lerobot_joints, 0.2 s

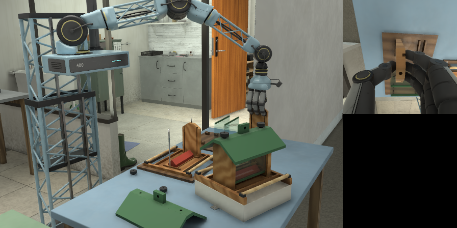R joints -53 73 -19 55 20 56 118, 690 604 180, 0 -5 -100, 12 -99 5, 12, tips 0 -19 175, 30 16 178, 0 16 177, -30 17 177. Torso joints 736. Base. Camera 1483 -933 609, -65 72 -25, 75 66 -3
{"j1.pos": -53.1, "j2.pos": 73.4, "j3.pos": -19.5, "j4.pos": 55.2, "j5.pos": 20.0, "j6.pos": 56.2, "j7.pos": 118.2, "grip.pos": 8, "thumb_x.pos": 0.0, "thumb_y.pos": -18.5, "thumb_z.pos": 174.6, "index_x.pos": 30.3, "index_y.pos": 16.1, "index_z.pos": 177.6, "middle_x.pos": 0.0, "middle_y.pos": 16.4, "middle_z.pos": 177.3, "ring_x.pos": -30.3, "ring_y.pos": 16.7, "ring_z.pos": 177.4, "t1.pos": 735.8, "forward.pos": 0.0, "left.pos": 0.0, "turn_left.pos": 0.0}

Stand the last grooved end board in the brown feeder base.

{"j1.pos": -53.1, "j2.pos": 73.0, "j3.pos": -19.5, "j4.pos": 55.1, "j5.pos": 19.9, "j6.pos": 56.7, "j7.pos": 118.3, "grip.pos": 0, "thumb_x.pos": 0.0, "thumb_y.pos": 9.8, "thumb_z.pos": 160.0, "index_x.pos": 30.3, "index_y.pos": -0.2, "index_z.pos": 170.8, "middle_x.pos": 0.0, "middle_y.pos": 0.4, "middle_z.pos": 171.3, "ring_x.pos": -30.3, "ring_y.pos": 0.8, "ring_z.pos": 171.3, "t1.pos": 735.7, "forward.pos": 0.1, "left.pos": 0.0, "turn_left.pos": 0.0}
